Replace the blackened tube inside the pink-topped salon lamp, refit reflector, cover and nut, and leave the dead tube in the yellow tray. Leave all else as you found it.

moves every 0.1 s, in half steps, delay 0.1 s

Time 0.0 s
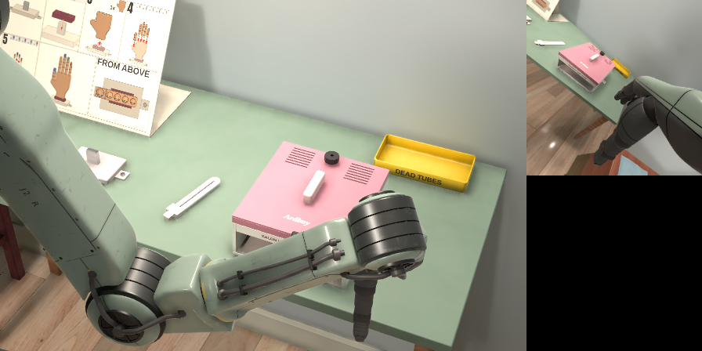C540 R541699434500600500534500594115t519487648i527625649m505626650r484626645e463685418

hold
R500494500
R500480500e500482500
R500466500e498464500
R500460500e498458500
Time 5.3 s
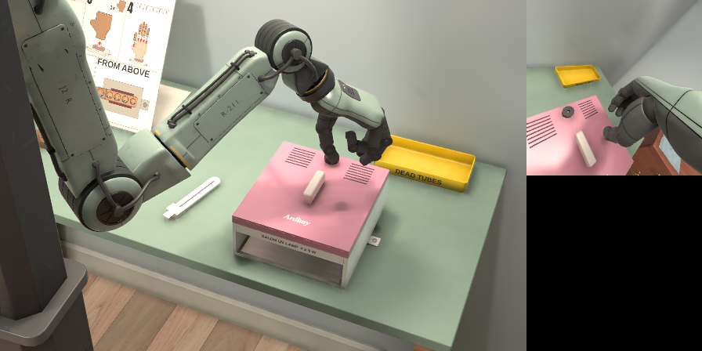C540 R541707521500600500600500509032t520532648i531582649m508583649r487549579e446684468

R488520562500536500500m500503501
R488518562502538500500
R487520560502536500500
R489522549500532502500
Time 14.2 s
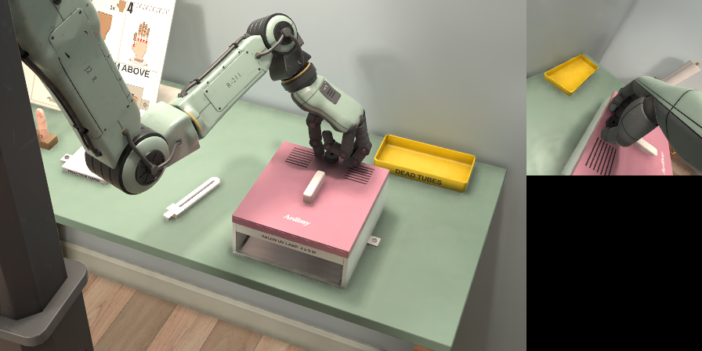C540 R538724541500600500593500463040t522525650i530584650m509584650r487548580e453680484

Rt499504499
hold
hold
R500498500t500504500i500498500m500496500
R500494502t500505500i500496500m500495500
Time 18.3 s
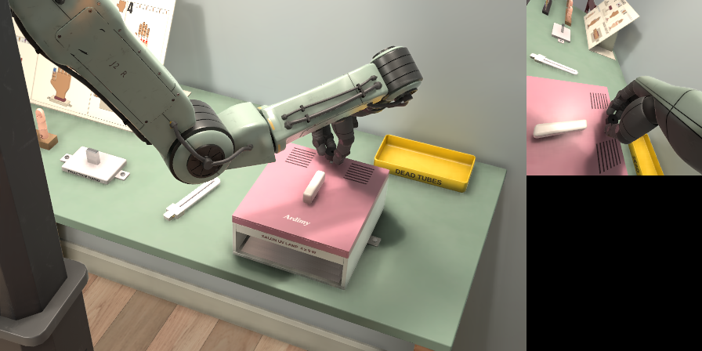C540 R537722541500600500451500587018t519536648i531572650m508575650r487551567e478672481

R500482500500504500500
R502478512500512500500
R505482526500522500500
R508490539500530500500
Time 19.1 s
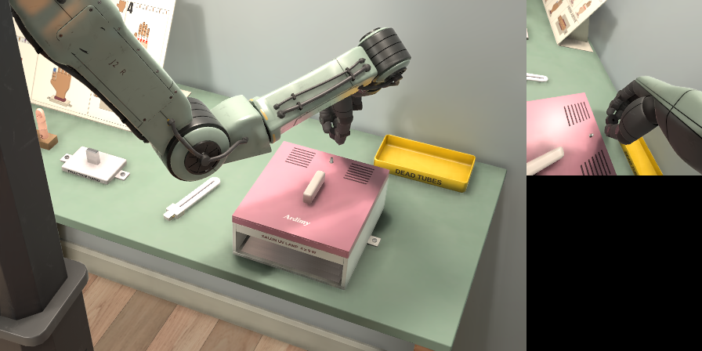C540 R539718553500600499479500598018t519536648i531572649m508575650r487551567e476673484

R512504553502536498500m499492497
R511512547500536498500
R507522537500536500500t502515496i499493498
R505536526502536498500
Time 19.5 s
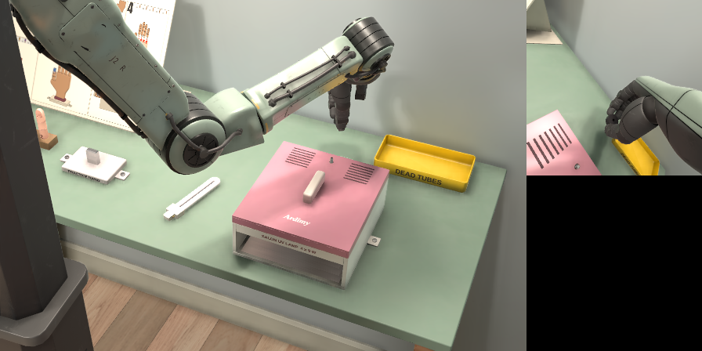C540 R542719565499600499506501600018t519536648i530572650m508575650r487551567e474672487

R503548514502536498500
R501554506502536498500
R501558504500536498500
R500560502500536498500
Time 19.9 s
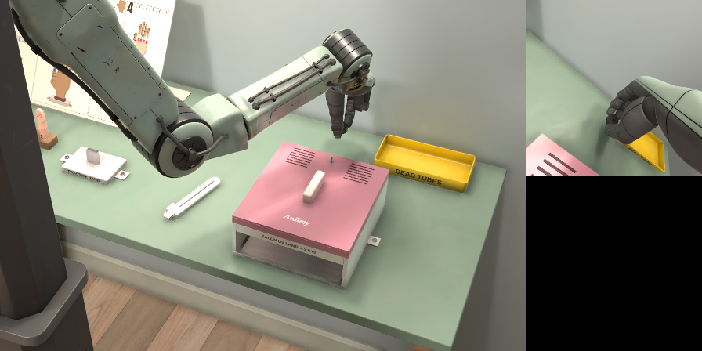C540 R543729569499600500534500594018t519536648i530572650m508575650r487551567e469675487

R498560500502536498500
R498558498502530500500
R500552498500524498500
R500542498500516498500
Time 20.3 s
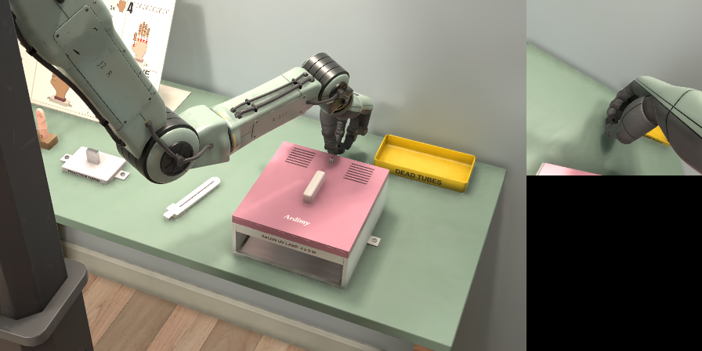C540 R543741569499600500557500582018t519536648i530572650m508575650r487551567e464677486

R500528500
R500514500t501512497i499495498m500494498
Rt501510498
R500502498
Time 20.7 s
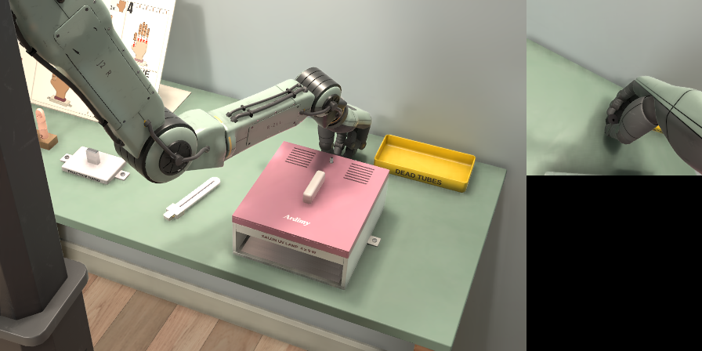C540 R543748569500600500563500578018t519536648i530572650m508575650r487551567e464677487

hold
Rt501511497i499496499
hold
Rt501507498i500497499m500496498
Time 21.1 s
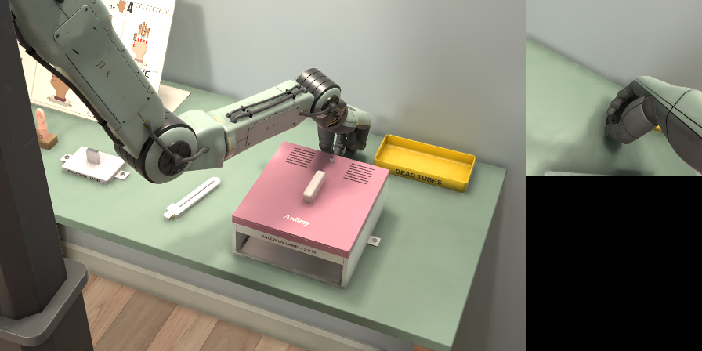C540 R543748569500600500563500578019t519536649i530572649m508575650r487551567e464677487

Rt500501500i500499500m500499500
R500502500t500499500i500500499m500501500
Rt500499500i500501500
Rt500499500m500501500
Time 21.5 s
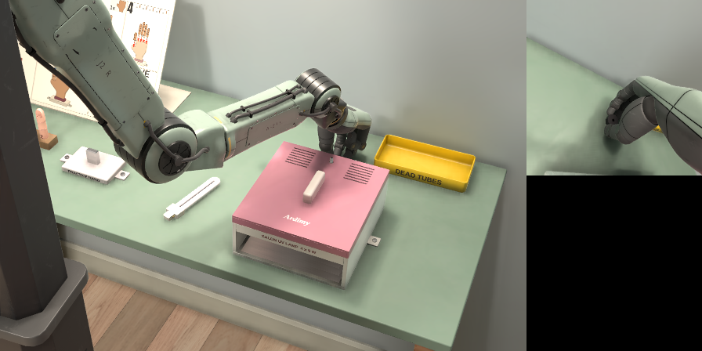C540 R543748569500600500563500578020t519535649i531573650m508575650r487551567e464677487

R500500500t500499500i500501500m500501500
R500490500500502500500t500496500i500504500m500504500
R500466500500506500500t500495500i500507500m500506500r500498505
R500442500500512500500t500497500m500505500r500499506
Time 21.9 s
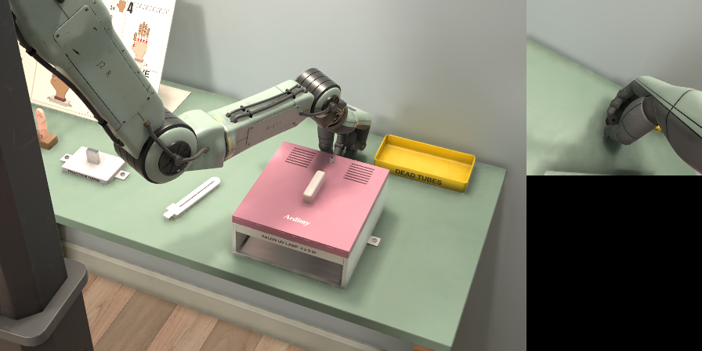C540 R543748569500600500563500578024t519533649i531574649m508577650r487551567e463677487

R498428500500522500500t501500500m500502500r500500508
R498422500500532500500r500499507
R500424500498534500500r500499506
R500430498498534502500r500498504
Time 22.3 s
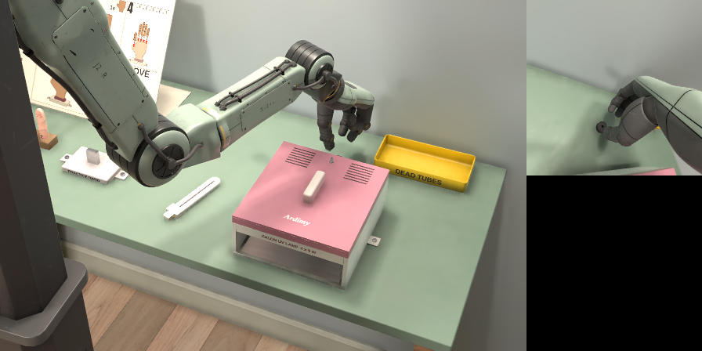C540 R543733569500600501575499566032t519530649i531581650m508582650r487550575e461678486

R496440489500534502500
R491450477500534500500
R487462466498534500500
R485476454498534500500
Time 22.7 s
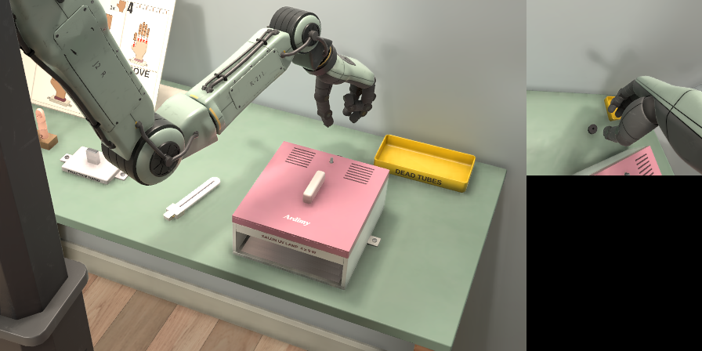C540 R542719566500600501590499544031t520531649i531581650m508582650r487548579e458678487

R481488443498534500500
R479498433498534500500
R478500429498534500500
R476502427498534502500
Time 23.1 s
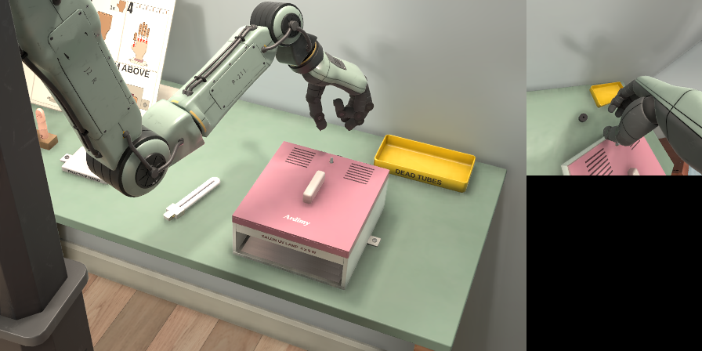C540 R538715554500600501598499519031t520531649i531581650m508582650r487548579e453681482

R476502429498534502500
R478502429498534500500
R478502429498534500500
R476504429498534500500
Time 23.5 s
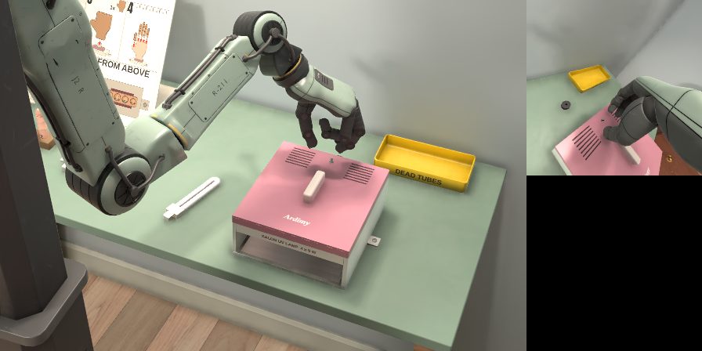C540 R533715538500600501600500492031t520531649i531581650m508582650r487548579e446683475

R476504429498534500500
R480508439498532502500
R486514460498526502500
R494518479498518500500
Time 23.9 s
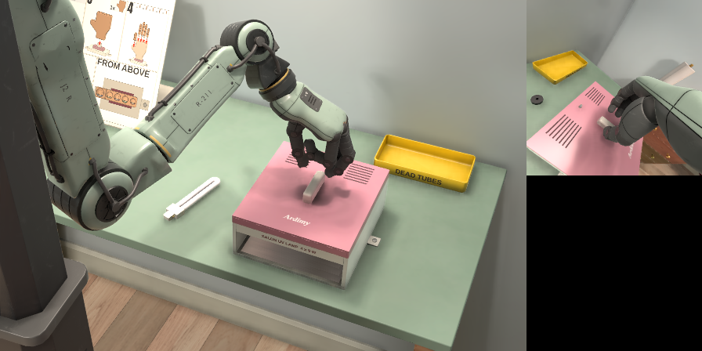C540 R528716523500600501594500467031t520531649i531581650m508582650r487548579e441684469

R498512492498508500500
hold
hold
R500510498t500501500m500498500
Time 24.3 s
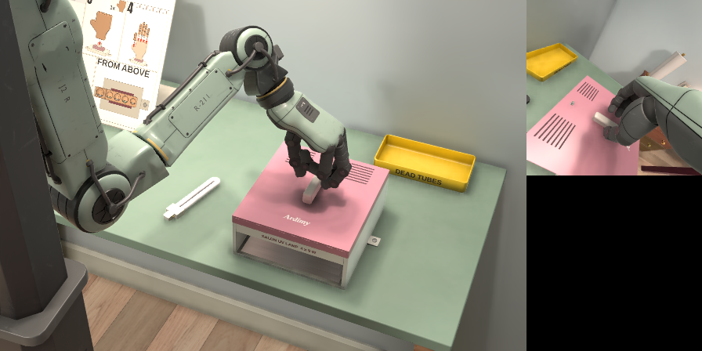C540 R527718520500600500591500459031t520531649i531581650m508582650r487548579e441685468

R500520498t500505500i500497501m500495500
R500522500m500494500
R500520500t500505500i500496500m500494499
R500516500t500505500i500494500m500494500
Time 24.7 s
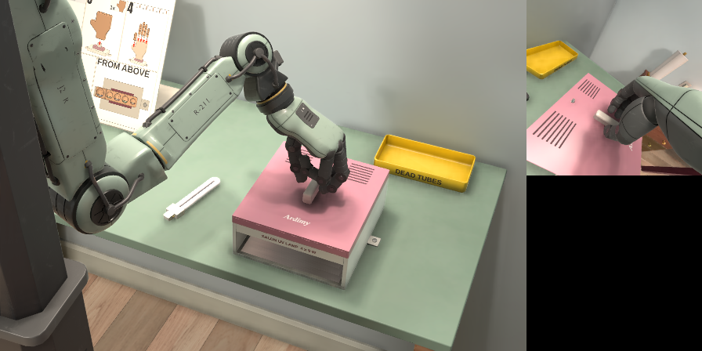C540 R527722520500600500592500460025t520534649i531579650m508578650r487548579e440685467

R500512500t500504500i500493500m500494500
Rt500504500i500494500m500495500
Rt500505500i500493500m500500499
Rt500505498i499496498m500496498
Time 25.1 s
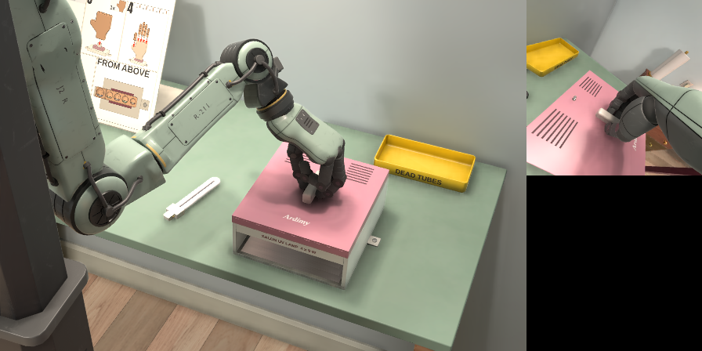C540 R527724520500600500592500460015t520538649i531572651m508572651r487548579e440685467

Rt501515495i498492497m499491496r500501497
Rt502525490i497487494m499486494r500500496
Rt503527490i498486495m499486494
Ri498486495r500500497
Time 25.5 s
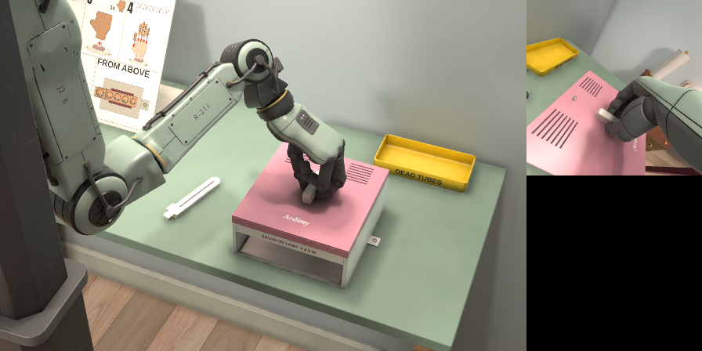C540 R527724520500600500592500460011t520540648i530571650m508571650r487549577e440685467

Rt503526490r500500497
R498492500r500500497
R498482500r500501497
R500468502r500501497
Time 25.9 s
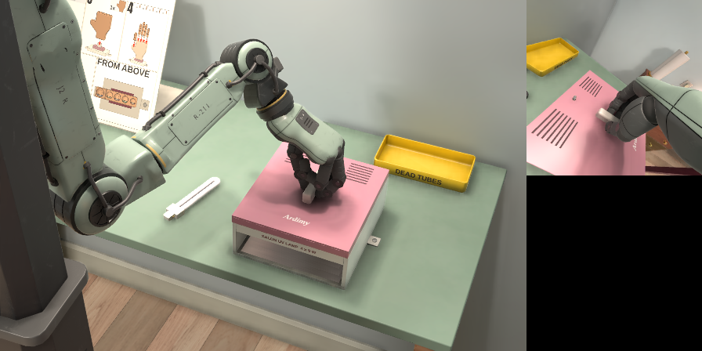C540 R527724520500600500591500460011t520541648i531571650m508571650r487549573e440685467

R497458507
R481458530t503524491i497484494m499485493r500501497
R470464557
R464478576
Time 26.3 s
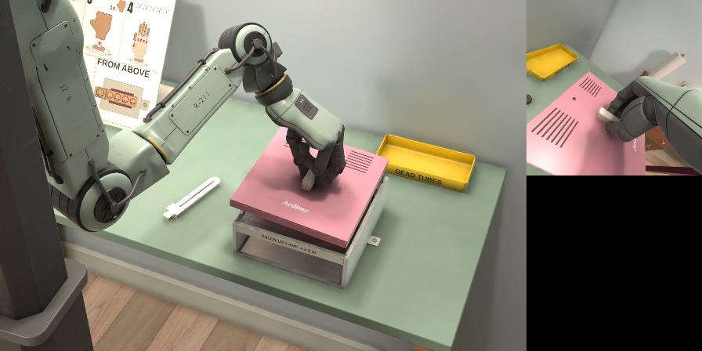C540 R526716522500600500592500460011t520542648i531572650m508571650r487550570e441684469

R460494585r500501498
R456498590
R454498590
R456498588
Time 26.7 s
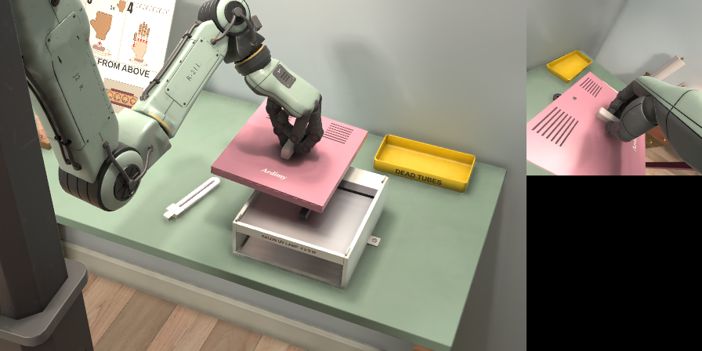C540 R517714541501600500591499460011t520541648i530572650m508571650r487551567e444683479

R456498588
R456500590
R456500588
R456498588
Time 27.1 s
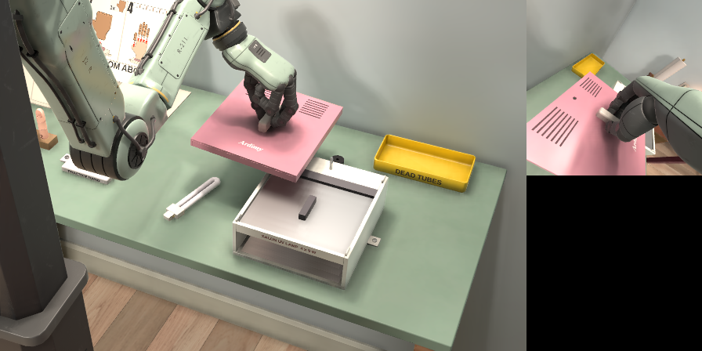C540 R507714561501600500591499459011t520541648i530572650m508571650r487551567e446679492

R456498588
R456502588
R459512583
R468542565
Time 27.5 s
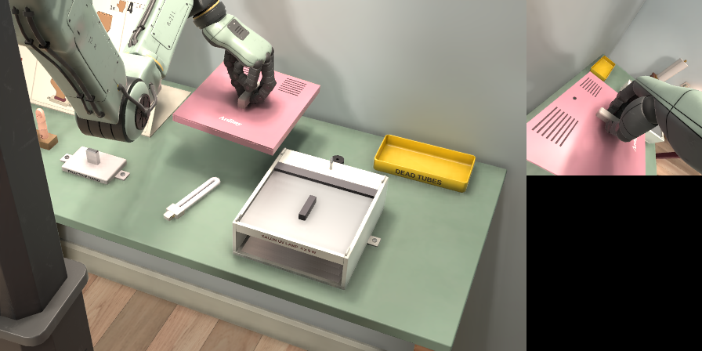C540 R497714581501600499591499459011t520541648i530572650m508571650r487551567e445673507

R478570543
R490588520
R499592504502500502500
R502580498t501524491
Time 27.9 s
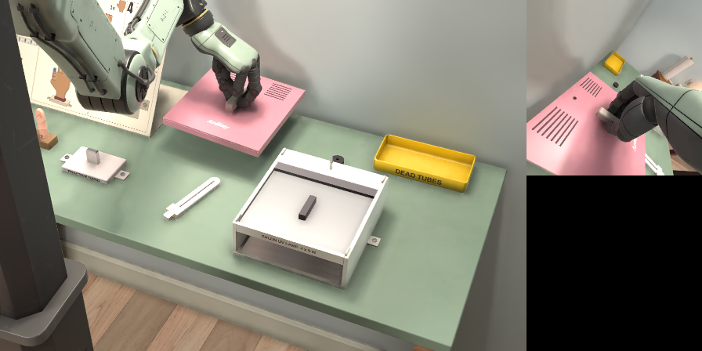C540 R491728591500600499591499460011t520541648i530572650m508571650r487551567e444668516

R502560498
R502540498
R500522498
R500510498
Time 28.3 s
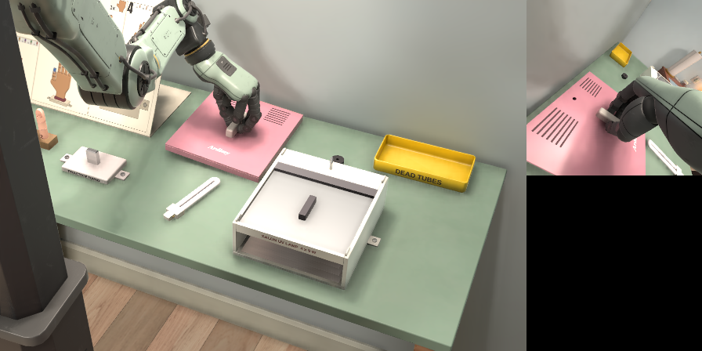C540 R491743591500600500591500459011t520541648i530571650m508571650r487551567e445667517

hold
hold
hold
hold
R500502500t501513496i499493498m500493497
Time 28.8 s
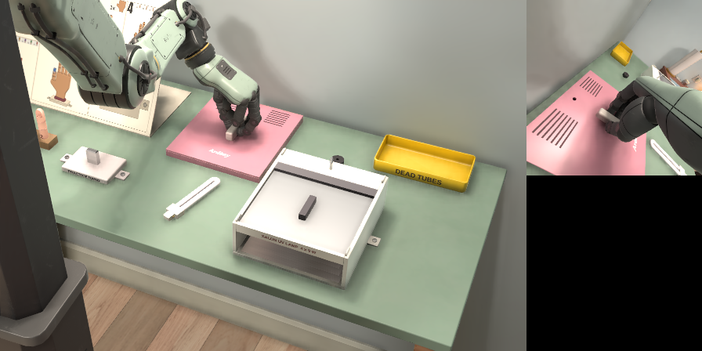C540 R491744591500600500591500459011t520541648i530571650m508570650r487551567e445667517

Rt500500499i500499500m500499500
Rt500499500i500501500m500501500
hold
Rt500501500i500502500m500501500
R500496500t500500499m500502500
R500472500t500496500i500506500m500506500r500500501
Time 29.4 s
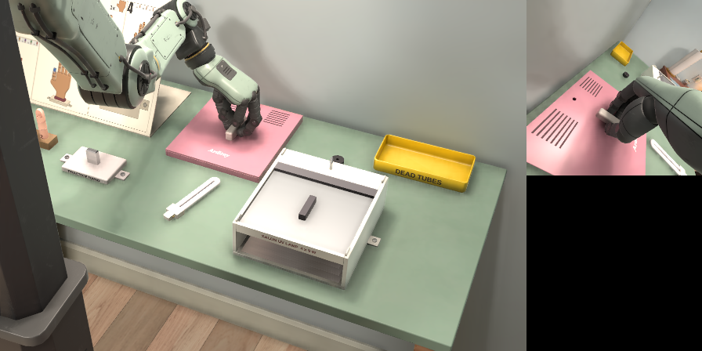C540 R491744591500600500591500459015t519538648i530572650m508572650r487551567e445667518

R503448495t500493500i500507500m500508500r500498506
R510440476t500495501m500506500r500499507
R518440456t500498500i501502500r500500508
R525442440r500499507
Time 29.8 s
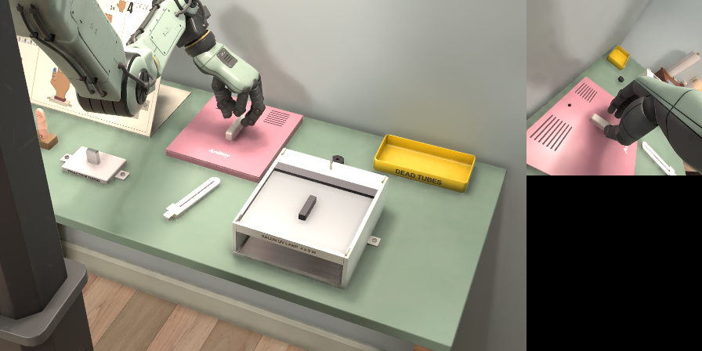C540 R492735589500600500591500459027t519532648i530579650m508579650r487550572e445670513

R529444431t500501500
R534452422r500498503
R537464415
R538478411r500500501
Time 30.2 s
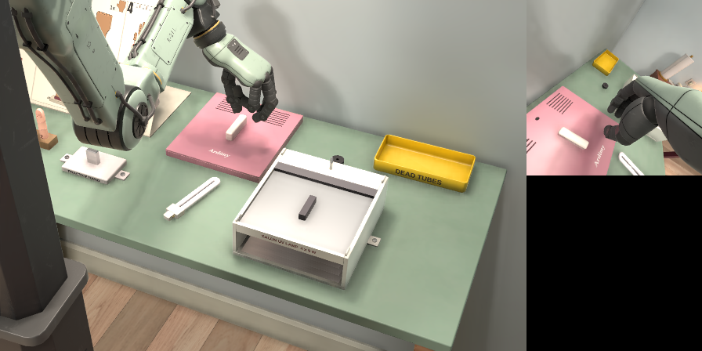C540 R498722574500600501591501460027t519533649i531579650m508580650r487549579e445676500

R539490409
R539498409
R537500407
R537500407
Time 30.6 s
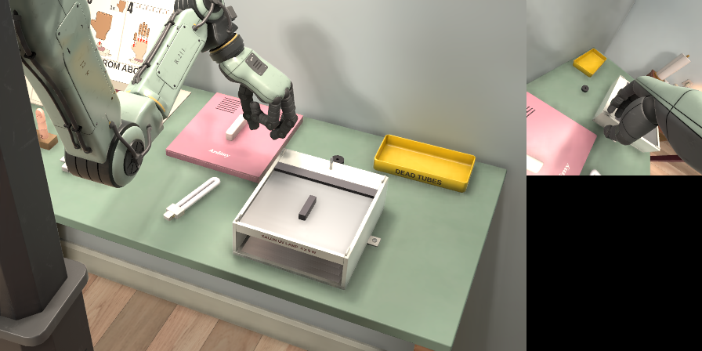C540 R507719554499600501592501460027t519533649i531579650m508580650r487548580e444681486

R537500409
R538500411
R539500409
R537502409
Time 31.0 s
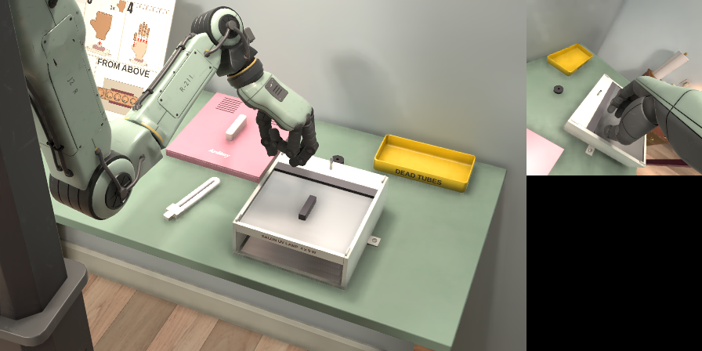C540 R516719534499600501592501460027t519533649i531579650m508580650r487548580e441684472

R536504412
R529512431
R517526460
R507526484
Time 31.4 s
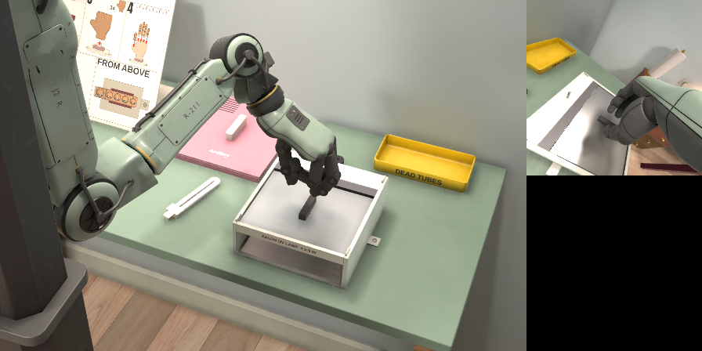C540 R523721515499600501591501460027t519533649i531579650m508580650r487548580e436685464

hold
hold
hold
R498502500i500498500m500499500
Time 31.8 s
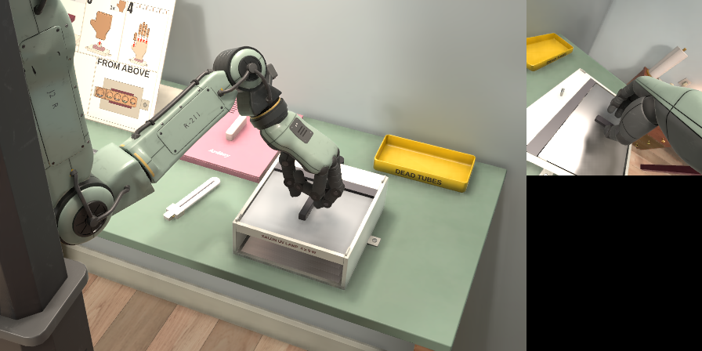C540 R524724513500600500591500460027t519533649i531579650m508580650r487548580e435685462

R500510500t500504500i500495500m500496500
R500520500t500505500i500494500m500495500
R500524500i500494500m500495500
R500520500t500504500i500494500m500495500
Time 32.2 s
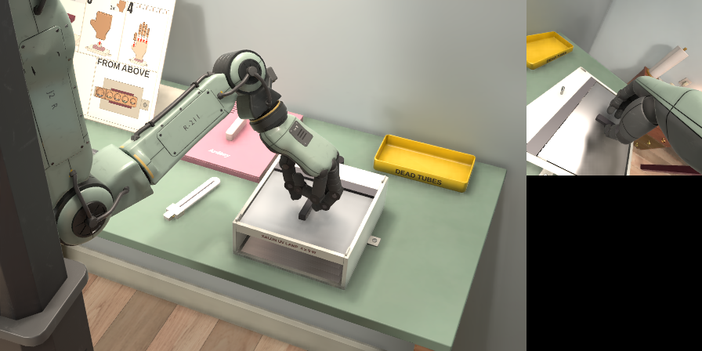C540 R524726513500600500591500459021t519536649i531575650m508577650r487548580e435685462

R500516500t500504500i500494500m500495500
R500510502t500504500m500495500
R500506502t500504500i499499499m500495500
R498502500t500499500m500498500
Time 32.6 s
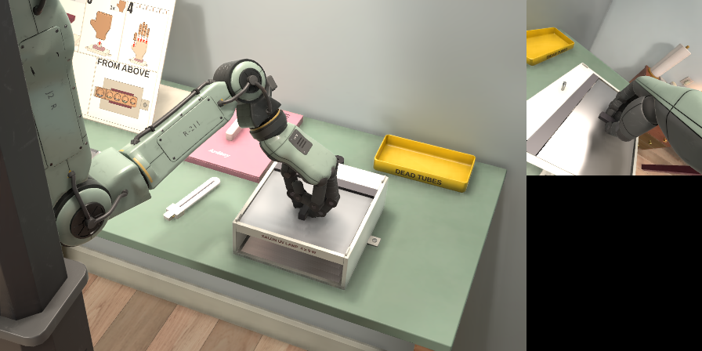C540 R524730513500600500591500459011t520540649i531570651m508571650r487548580e434685462

Rt501506498i499494498m500497498r500500499
Rt501512496i499490498m500495497r500500496
Rt501517495i498488497m499492496
Rr500500496
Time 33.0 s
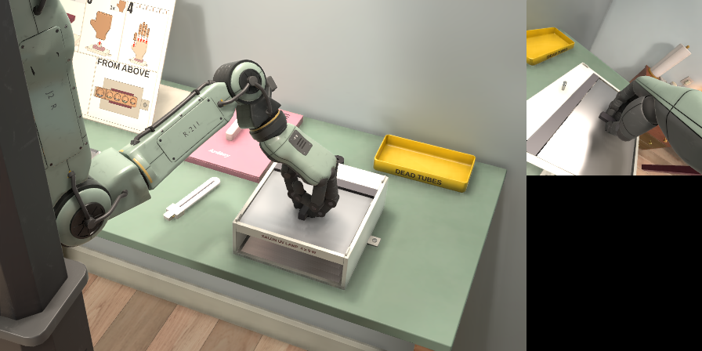C540 R524730513500600500591500459009t520541648i531569650m508570650r487549578e434685461

Rr500500497
Rr500500497
R498492500r500500497
R498482500r500501497
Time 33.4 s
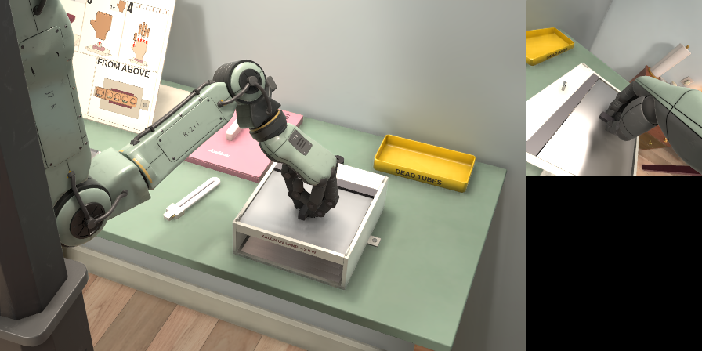C540 R524730513500600500591500459008t519542648i531569651m508569650r487549574e434685461

R500468500
R502456500500498500500r500501497
R513454495500488500500
R527460493498478500500
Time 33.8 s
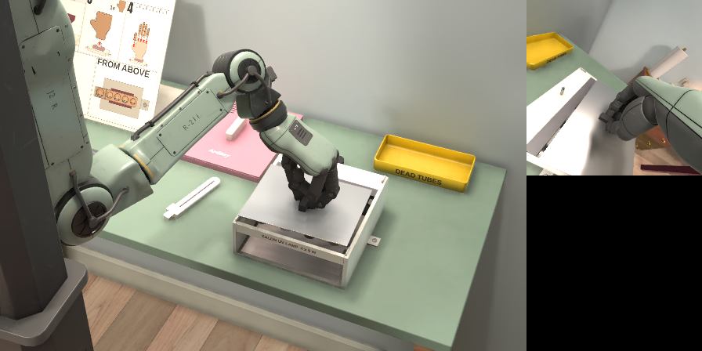C540 R524724513500600500592500460008t519541649i530568651m508569650r487550570e435685462

R538476488498472500500i499491497r500501498
R544492487500466500500
R544500487502464500500
R544500487500466500500
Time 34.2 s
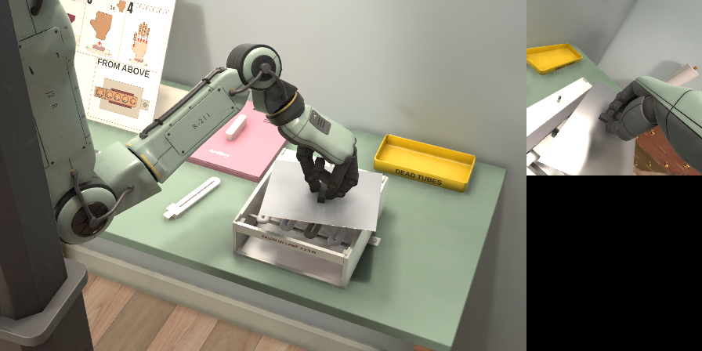C540 R532718511499600500598501480008t519541649i531568651m508569650r487551568e436685463

R544498485500466498500
R544498487502464498500
R544500487502464498500
R544500485500466498500
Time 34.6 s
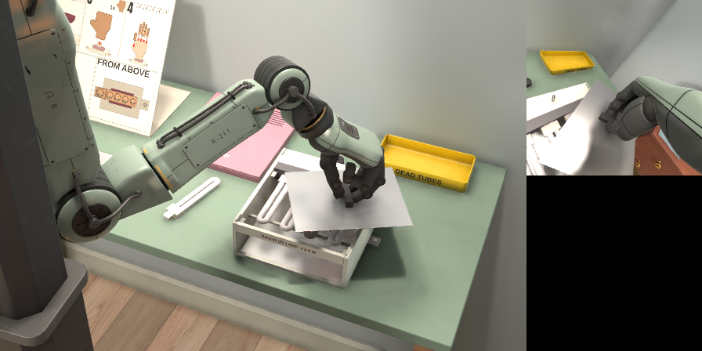C540 R542718508499600500600501508008t519541649i531568651m508569650r487551567e439685464

R544500487500466500500
R544500487500466500500
R544498487500466498500
R544498487500464498500
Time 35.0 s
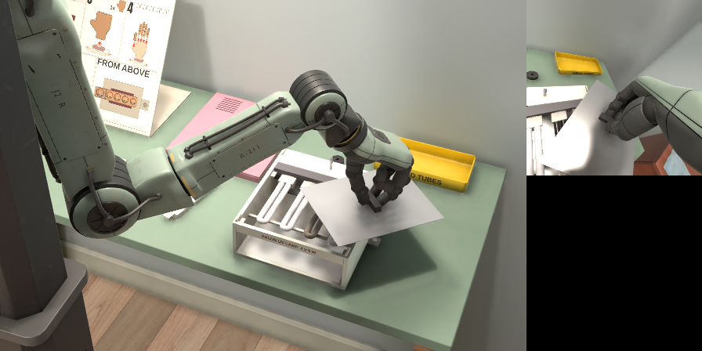C540 R552718506499600500594501535008t519541649i531568651m508569650r487551567e447684465

R544500485500464500500
R544500485500466500500
R544498487500466500500
R544498487500466500500
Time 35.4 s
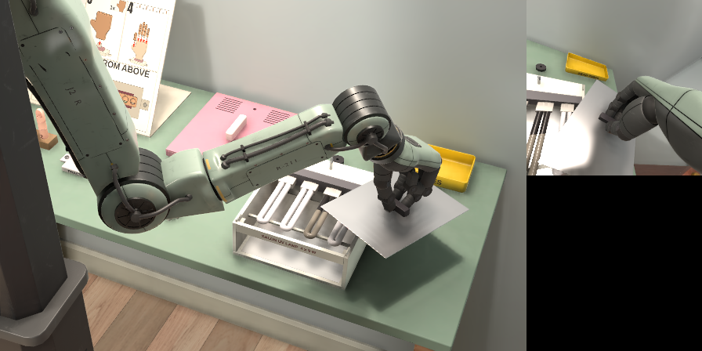C540 R562718503500600500581501559008t519541649i531568651m508569650r487551567e459682465

R544498487500466500500
R544500487500464500500
R544500487502464500500
R542506486502466500500
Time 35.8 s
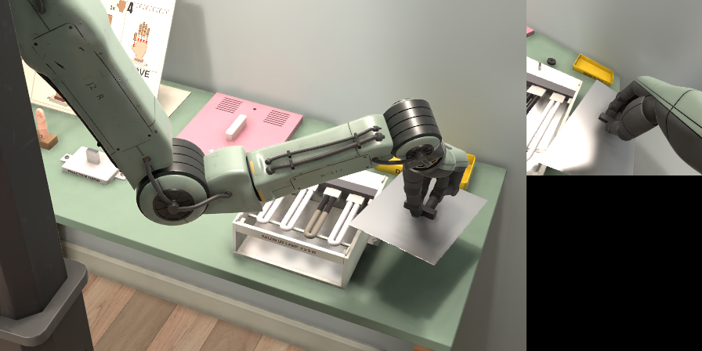C540 R572718500499600499561501579008t519541649i531568651m508569650r487551567e474677465

R537534489500472498500
R529564492500478498500
R515586495500488500500
R504594497500496500500
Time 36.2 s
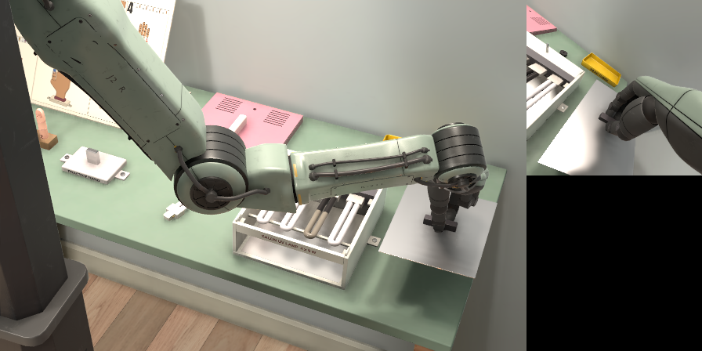C540 R581726498500600500542500591008t519541649i531568651m508569650r487551567e487670463

R498586498
R498566500
R498544500
R498528500
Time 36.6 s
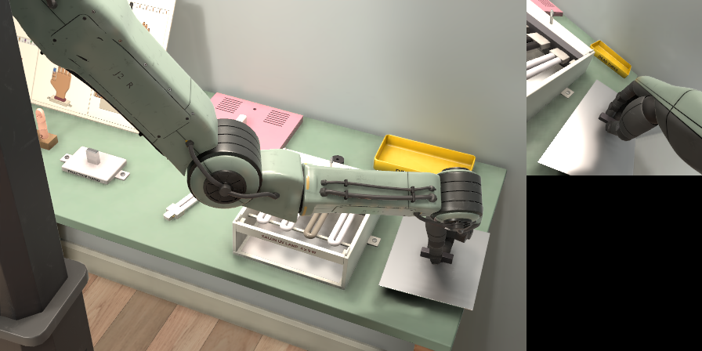C540 R581744497499600500540500592008t519541649i531568651m508569650r487551567e491667463

hold
R500502500
hold
hold
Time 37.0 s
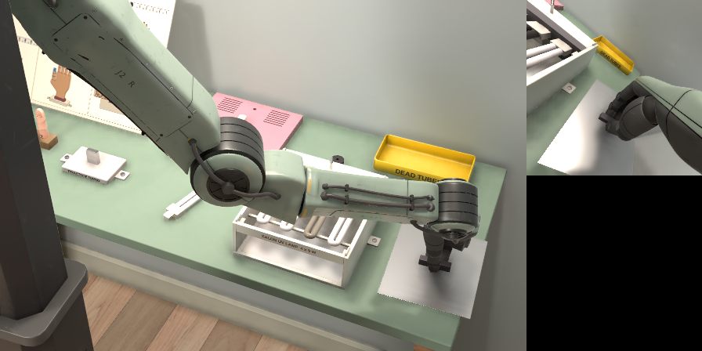C540 R581748497500600500540500591008t519541649i531568651m508569650r487551567e491667463

Rt502513496i498493498m500495498r500501500
R500502500t501505499i499497499m500498499
Rt500499500i500501500m500501500r500499500
Rr500499500
Rt500499500i500501500m500501500
R500496500i500501500
